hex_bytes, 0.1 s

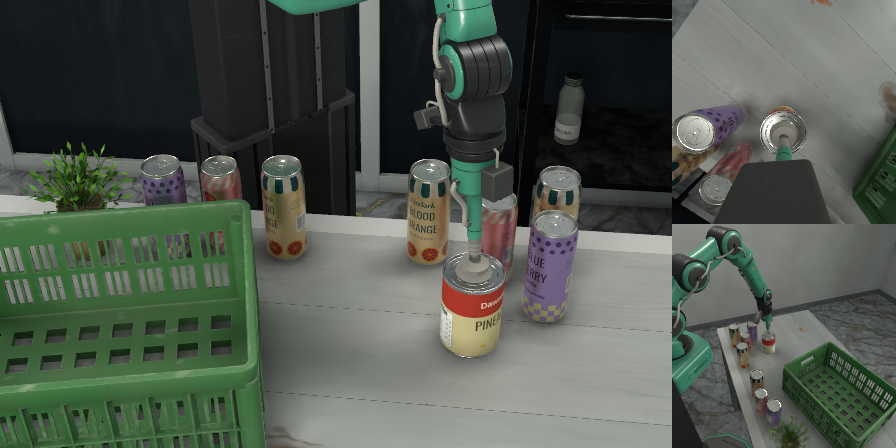R 149 784 912, 5 99 -13, -80 -4 -60, 0. Camera 887, -2 61 80, 100 3 0

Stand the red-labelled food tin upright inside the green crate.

7EE7FC7F0800800800FFF
